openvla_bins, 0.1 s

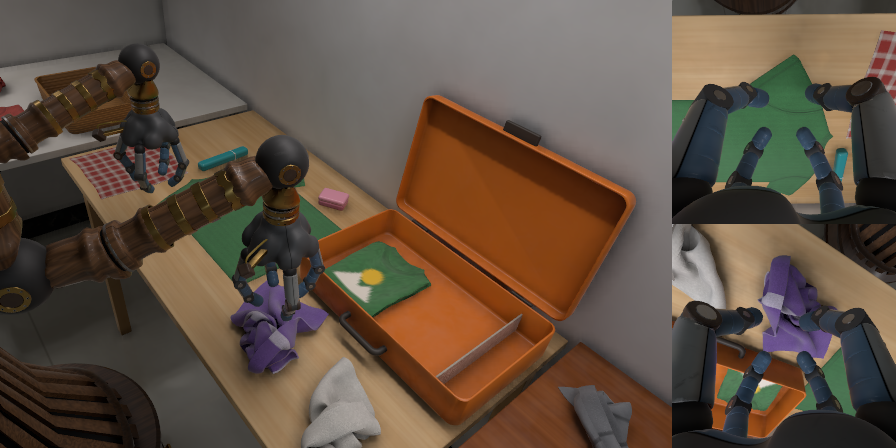R -106 129 966, -8 79 61, -35 -59 73, 68, tips 0 -49 179, 39 0 179, 0 39 179, -39 0 179. L -437 -113 1262, -9 79 61, -99 -14 4, 68, tips 0 49 179, 39 0 179, 0 -39 179, -39 0 179. Base. Camera 850, 8 -79 -61

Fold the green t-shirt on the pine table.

125 125 133 128 131 129 71 128 130 128 126 128 128 128 126 128 130 128 128 128 129 129 128 128 128 70 128 128 128 126 128 128 128 130 128 130 128 128 128 128 128
